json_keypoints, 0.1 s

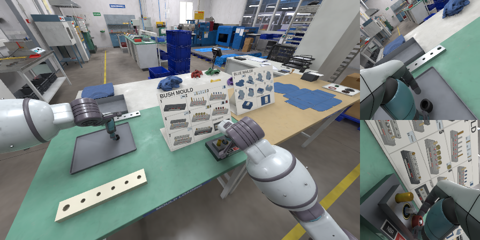R 673 -218 918, 29 -54 -79, 89 45 2, 11, tips 21 36 153, 23 80 155, 9 55 79. L 661 416 901, 1 0 -100, -87 -50 0, 28, tips 21 -25 153, 22 -92 155, 9 -55 93. Base. Head 5 39. Camera 229 8 1375, 77 7 -63, 9 -100 0
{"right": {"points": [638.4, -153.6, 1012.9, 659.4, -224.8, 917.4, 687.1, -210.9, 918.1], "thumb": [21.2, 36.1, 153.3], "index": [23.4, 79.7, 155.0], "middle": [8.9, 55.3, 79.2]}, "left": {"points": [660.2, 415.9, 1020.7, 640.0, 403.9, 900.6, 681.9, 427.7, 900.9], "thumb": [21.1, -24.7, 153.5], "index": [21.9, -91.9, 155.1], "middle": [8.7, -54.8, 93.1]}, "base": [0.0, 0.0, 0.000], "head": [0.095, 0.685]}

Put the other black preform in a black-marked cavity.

{"right": {"points": [638.8, -154.2, 1011.9, 659.6, -225.5, 916.4, 687.5, -211.5, 917.0], "thumb": [21.3, 35.1, 153.3], "index": [23.4, 80.8, 155.0], "middle": [9.0, 55.3, 79.5]}, "left": {"points": [661.4, 415.0, 1005.7, 647.7, 406.8, 885.7, 676.3, 423.1, 885.8], "thumb": [21.1, -36.7, 153.5], "index": [22.9, -80.9, 155.1], "middle": [8.7, -54.3, 92.6]}, "base": [0.1, -0.1, 0.000]}
